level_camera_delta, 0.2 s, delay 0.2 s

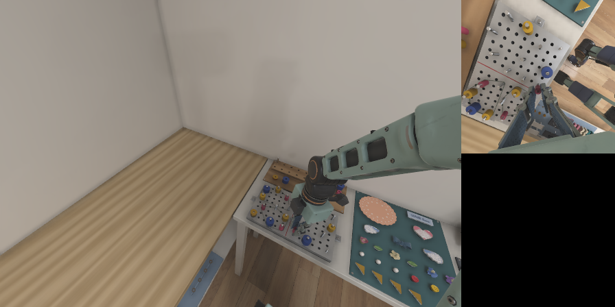R 221 583 283, -1 100 0, 24 0 -97, 15. Base. Camera 647, 0 66 75, 100 0 0

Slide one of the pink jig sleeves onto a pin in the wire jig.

R500511500500500500494 B500500500
